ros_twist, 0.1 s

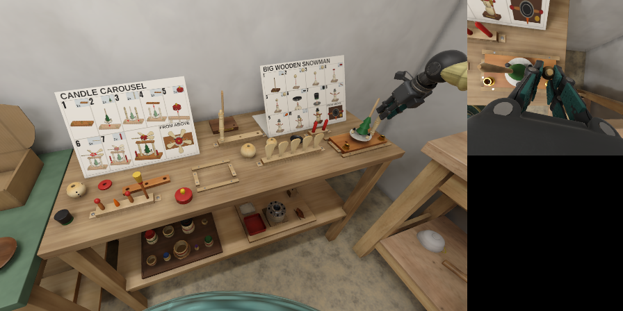R 869 -560 967, 43 7 -90, 16 -99 0, 18. Base. Head 3 43. Camera 134 3 1392, 73 3 -68, 5 -100 0

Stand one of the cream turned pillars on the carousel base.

twist: {linear: {x: 0.005, y: -0.001, z: -0.032}, angular: {x: 0.00, y: 0.00, z: 0.00}}
gripper: {position: 0.000}
cmd_vel: {linear: {x: 0.000, y: 0.000}, angular: {z: 0.00}}
head: {pan: 0.00, tilt: 0.00}
